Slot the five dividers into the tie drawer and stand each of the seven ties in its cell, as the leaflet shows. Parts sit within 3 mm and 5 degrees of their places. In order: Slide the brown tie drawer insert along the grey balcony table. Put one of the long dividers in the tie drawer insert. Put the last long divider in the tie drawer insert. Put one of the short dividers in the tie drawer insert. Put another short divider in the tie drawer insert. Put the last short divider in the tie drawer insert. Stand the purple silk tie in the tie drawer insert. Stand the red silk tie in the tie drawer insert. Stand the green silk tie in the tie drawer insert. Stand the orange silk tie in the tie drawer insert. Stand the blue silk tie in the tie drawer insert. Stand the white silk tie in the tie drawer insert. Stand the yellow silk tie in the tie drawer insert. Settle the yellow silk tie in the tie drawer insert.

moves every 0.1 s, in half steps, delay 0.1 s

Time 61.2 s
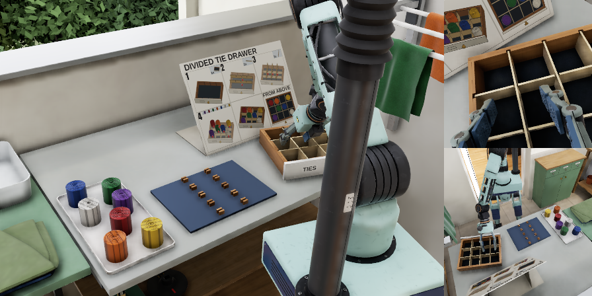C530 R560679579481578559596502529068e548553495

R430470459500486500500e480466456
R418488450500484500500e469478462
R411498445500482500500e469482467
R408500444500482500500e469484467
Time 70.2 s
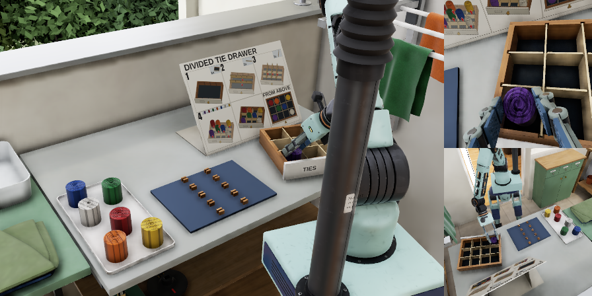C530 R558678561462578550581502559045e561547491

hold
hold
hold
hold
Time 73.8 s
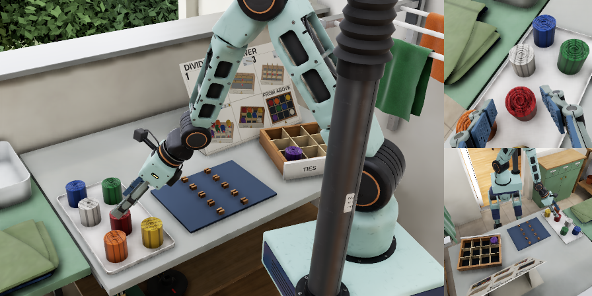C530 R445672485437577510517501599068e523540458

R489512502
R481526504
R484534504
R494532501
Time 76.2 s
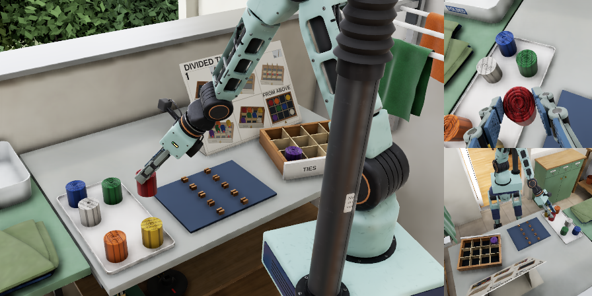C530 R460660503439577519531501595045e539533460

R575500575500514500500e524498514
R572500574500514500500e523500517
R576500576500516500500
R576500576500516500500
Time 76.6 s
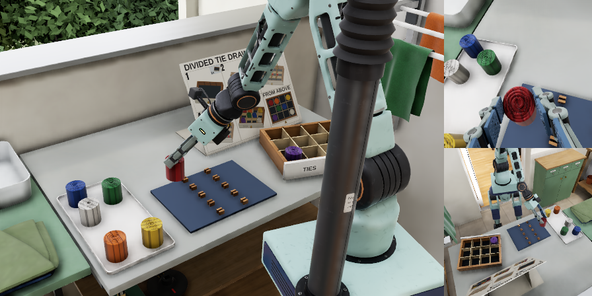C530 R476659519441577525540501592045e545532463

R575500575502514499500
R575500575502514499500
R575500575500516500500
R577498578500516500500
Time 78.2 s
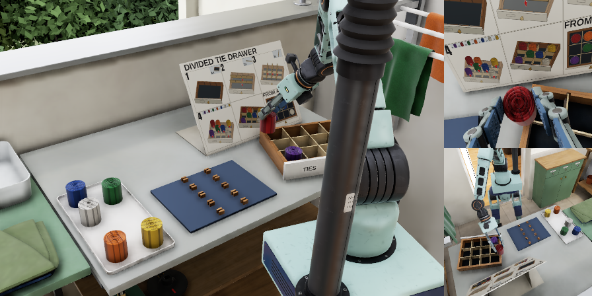C530 R542659585457577547575501566045e561544489

R536522535500508500500
R517516518
hold
R500500500
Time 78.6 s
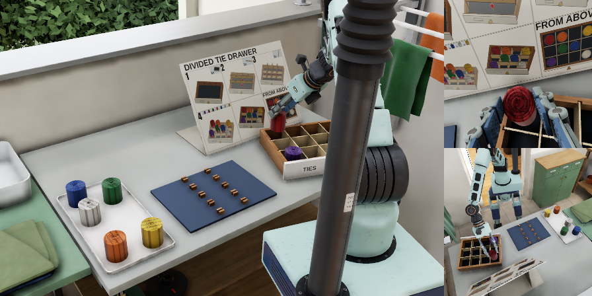C530 R549663592459577549578502562045e563550495

hold
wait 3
R499500498
hold
hold
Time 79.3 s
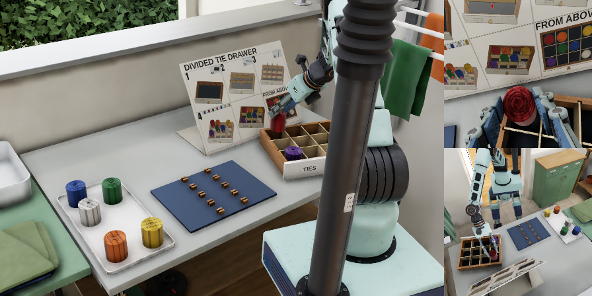C530 R549663592460577549578501562045e563550495

hold
R502518499
R502538499
R500548500
R500546500
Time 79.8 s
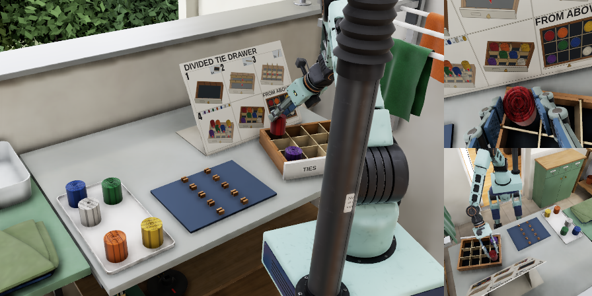C530 R549667592460577549578501562045e563552496

R502542499
R502538499
R500528500
R500516500
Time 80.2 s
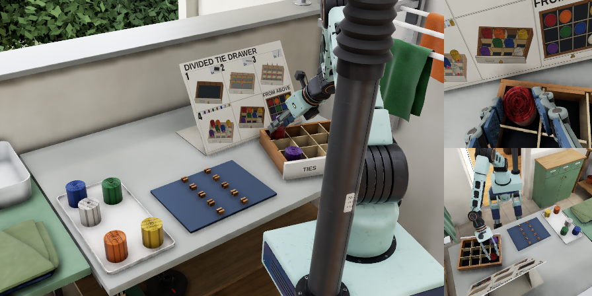C530 R549676592460577549578501562045e565557501

R500508500
R500504500
hold
hold
R500504500498500501523
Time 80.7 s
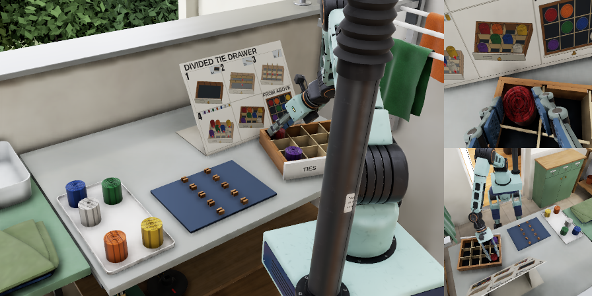C530 R549678592459577549578501562045e565558502

hold
hold
hold
hold
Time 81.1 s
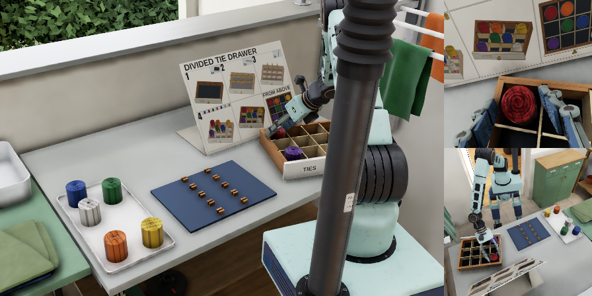C530 R549679592459577549578502562068e565559502

hold
R497482499
R495452496
R477444483500498500500
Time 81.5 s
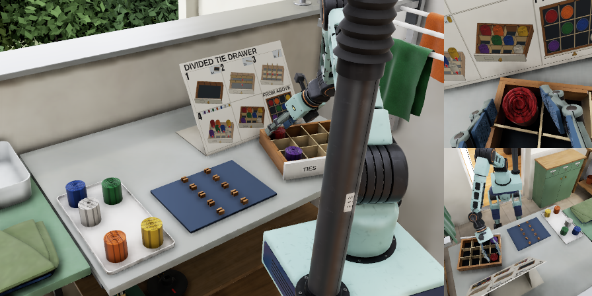C530 R548676592459577549578502562068e565558501

R442460464500492500500
R416482449500488500500
R407496443500486500500
R409502442500486500500
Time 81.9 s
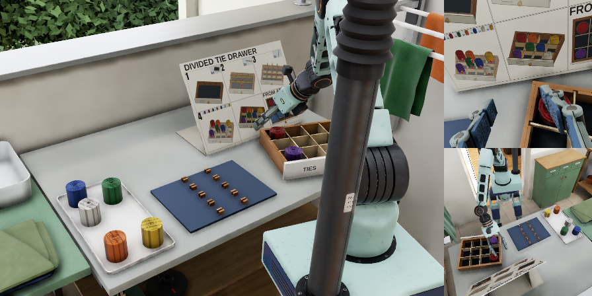C530 R535668583456577546574502567068e561550494

R406504441500486500500
R405504439500486500500
R408504440500486500500
R405504439498486501500
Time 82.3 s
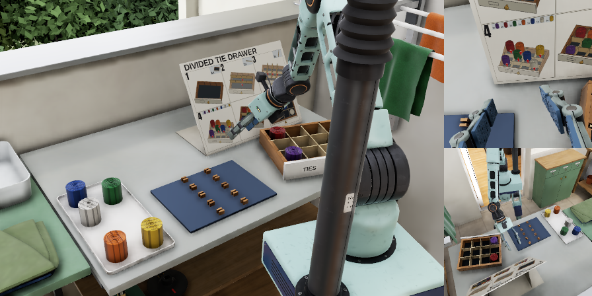C530 R515669570452577542567501574068e555546489

R405504439498486501500
R409504442501488502500
R405504439501486502500
R405504439500486500500
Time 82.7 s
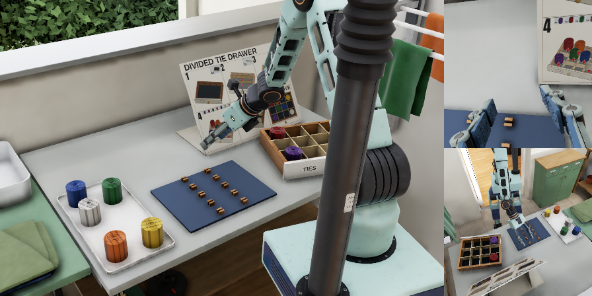C530 R495670557448577537559501581068e549544485

R406504441500486500500
R405502439498486501500
R408504440498486501500
R405502439501486502500e453506479
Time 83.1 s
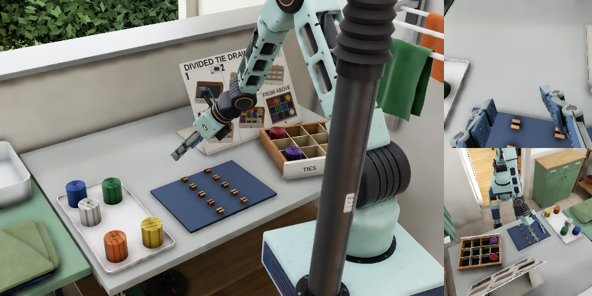C530 R475671544444577531550502586068e541544482

R405504439501486502500e449506476
R405502439500488500500
R409502442500488500500
R411502441501486502500
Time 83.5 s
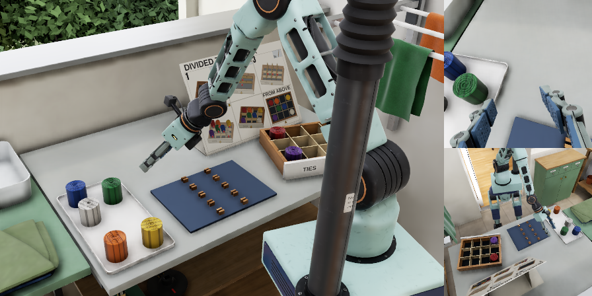C530 R454671531441577526542501591068e531545477

R410504439501486502500
R420502449500488500500
R440502460500492500500
R466500478500496500500
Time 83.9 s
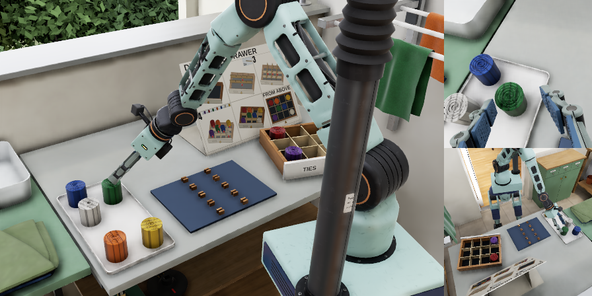C530 R436672519439576521533501594068e524548475

R485500490
hold
hold
hold
R490512503501498502500
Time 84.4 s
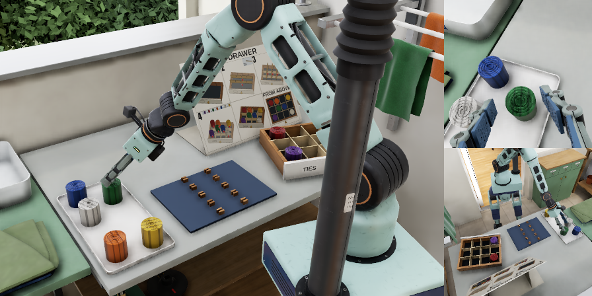C530 R433672516439576520532501595068e522549474

R481526506
R482534505
R494530501
R500518500
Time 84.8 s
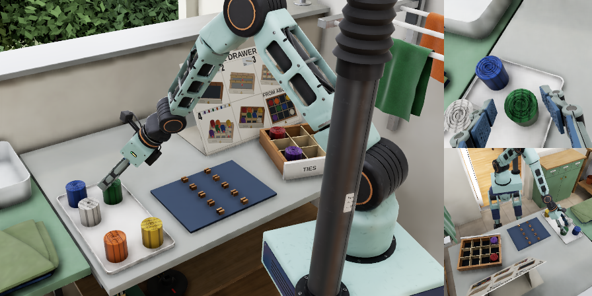C530 R430677517438576519531501595068e518553475

R500508500
hold
hold
R500500500500500500475
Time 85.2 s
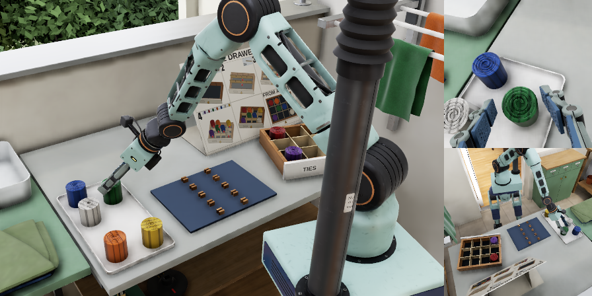C530 R430679517438576520531501595068e515555475

hold
hold
hold
hold
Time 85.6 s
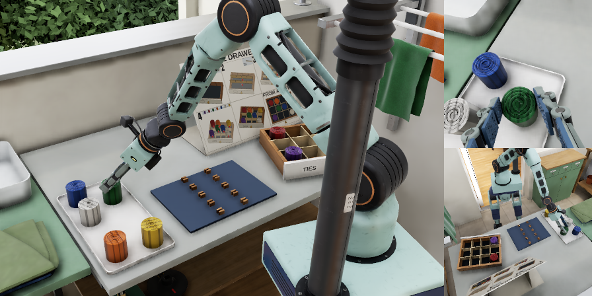C530 R430679517438576520531501595049e515555475

hold
R503496501
R505474501
R510448506500502500496
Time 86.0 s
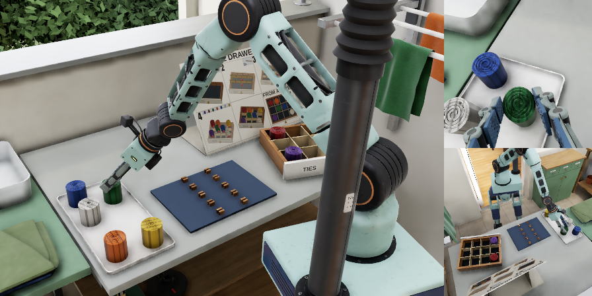C530 R430679517438576520531501595046e516555475

R531436514500506500500e556458500
R553434525498510501500e565454497
R568442530498512501500e571456499
R577454534500514500500
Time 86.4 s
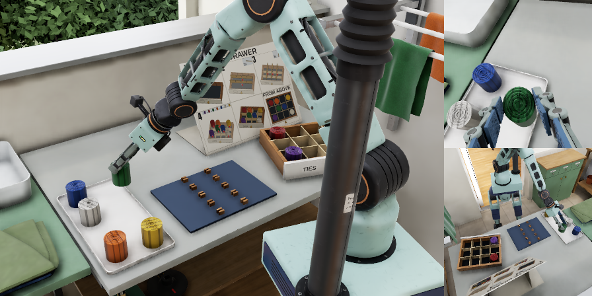C530 R439665521439576523536501593045e527546474

R587470540500514500500
R593486541499514498500
R598496545499514498500
R598500545500514500500
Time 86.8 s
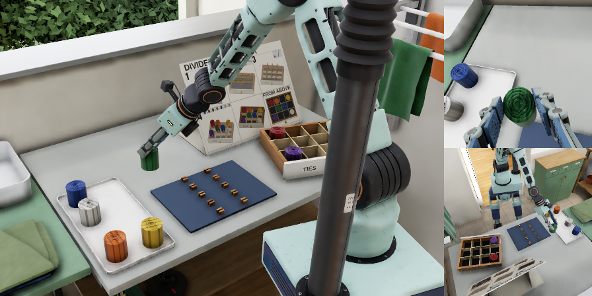C530 R458659530442576529546501589045e539539473

R597500544500514500500
R599500544500514500500
R599502544499514498500
R597500544500514500500
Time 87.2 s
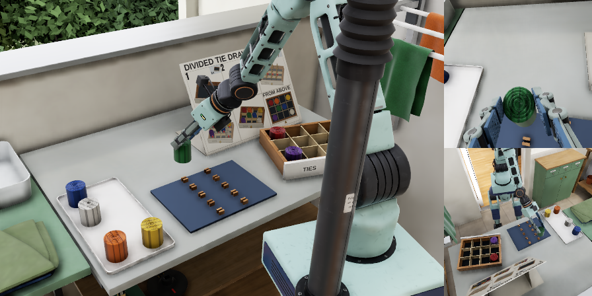C530 R480659540445576535555501583045e548536473

R598500543500514500500e530494504
R600500546500514500500e528496505
R599500544499514498500
R599500544499514498500
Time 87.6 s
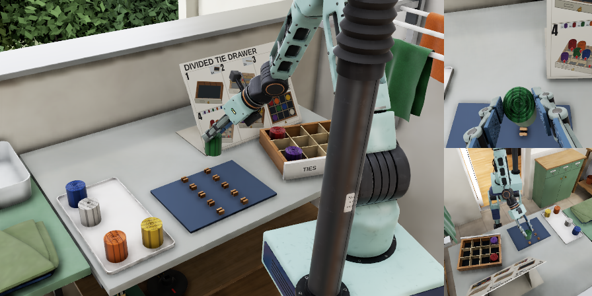C530 R501659550449576540563502577045e555535474

R599500544500514500500
R600500546502514499500
R600500546502514499500
R598500543499514498500
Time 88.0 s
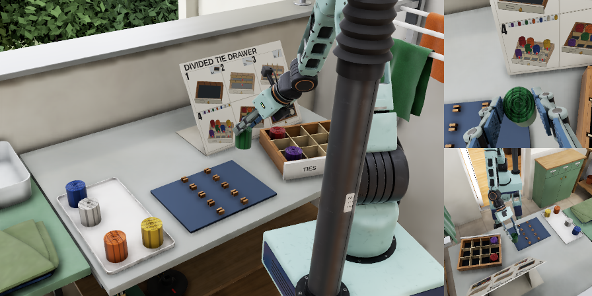C530 R522659560453576546571501570045e562535476

R597500544499514498500
R599498544500516500500
R599500544500516500500
R601500543502514499500
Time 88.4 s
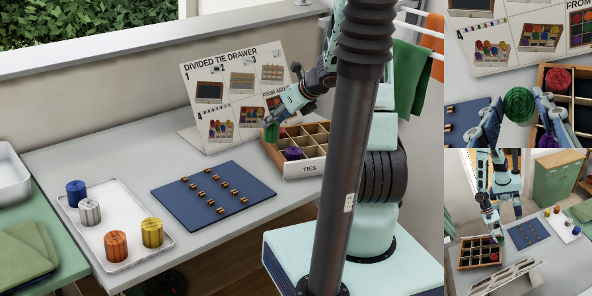C530 R544659569459576550578502562045e568537479

R598500543502514499500
R593502541500514500500
R574512533500510500500
R551522524502508499500
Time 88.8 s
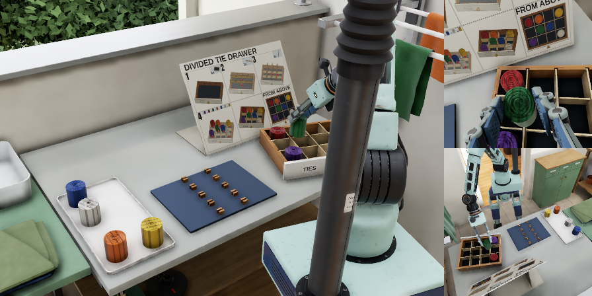C530 R564660579464576553584502554045e573541484

R523516512
R506506503
hold
hold
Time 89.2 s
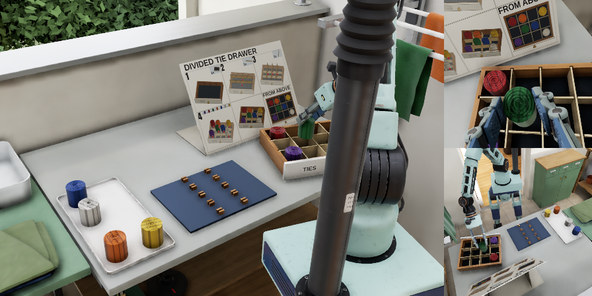C530 R569663581465576555585501552045e576544488

hold
R499518498
R499538498
R498548501
